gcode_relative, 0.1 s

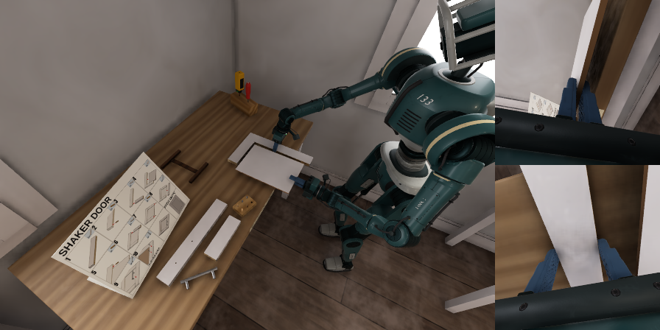R 519 -197 827, 9 -5 -99, 44 90 0, 57. L 456 36 842, 88 -48 0, 0 0 -100, 6. Base. Camera 637 729 1719, 3 -66 -75, -100 -7 2

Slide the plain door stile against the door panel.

T1 G91 G1 X0.0 Y0.0 Z0.0 A0.0 B0.0 C0.0 S51.8
T2 G91 G1 X0.6 Y-2.3 Z-2.8 A0.1 B0.0 C-0.3 S0.0
